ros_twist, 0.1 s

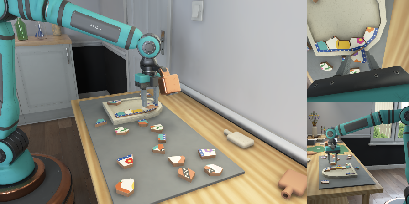R 474 -491 855, 0 0 -100, 97 -25 0, 45. Camera -158 -1074 1204, 69 62 -38, 67 -75 0

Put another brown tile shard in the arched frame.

twist: {linear: {x: 0.148, y: 0.138, z: -0.034}, angular: {x: 0.01, y: 0.00, z: 0.13}}
gripper: {position: 0.040}
